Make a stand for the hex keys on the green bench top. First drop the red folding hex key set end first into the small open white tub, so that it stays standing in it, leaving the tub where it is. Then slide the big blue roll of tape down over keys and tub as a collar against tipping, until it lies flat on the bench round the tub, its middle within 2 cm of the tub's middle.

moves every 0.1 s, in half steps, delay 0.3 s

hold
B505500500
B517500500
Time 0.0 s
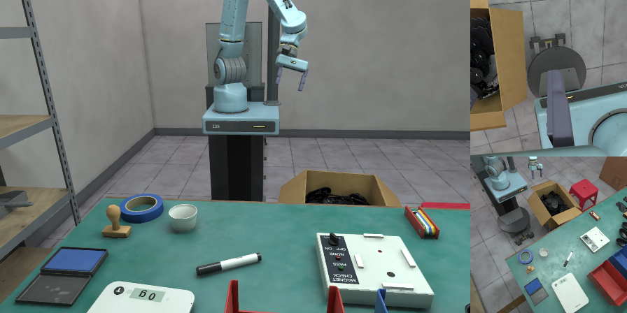C522 R539548539473591470404471500072e509445594

B531500500
B538500500
B534500500
B520500500
hold
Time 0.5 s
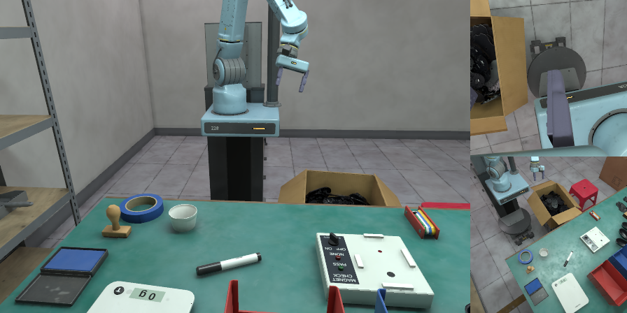C522 R538548528473591470404471500072e508445583

hold
hold
hold
hold
R502500499
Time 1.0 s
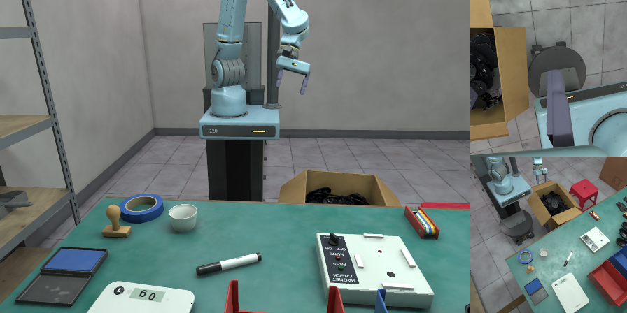C522 R538548523473591470404471500072e507445578

R505504493497500500500
R511508485494500500500
R519514470489500496500
R530522455485500495500
R541530441483500496500
R549536429482498494500
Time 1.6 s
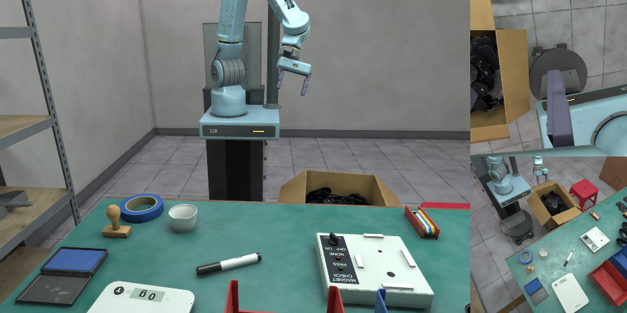C522 R539549521473591467404472501072e509446575

R554540422482498494500
R556540418482498494500
R557542416479498494500
R556542418479498494500
R556540418482500494500
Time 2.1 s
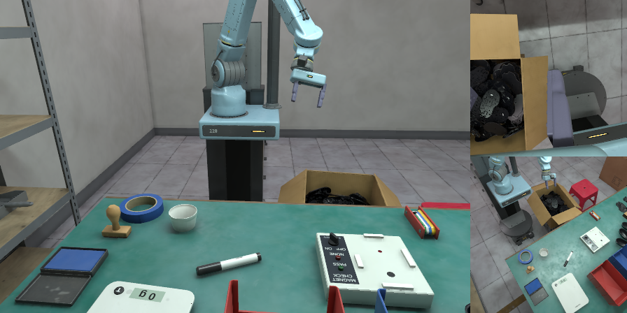C522 R552558503478585453403477504072e523455558

R557540416482500494500
R557540416479498494500
R559540418479498494500
R556540418480498496500
R556540418480498496500
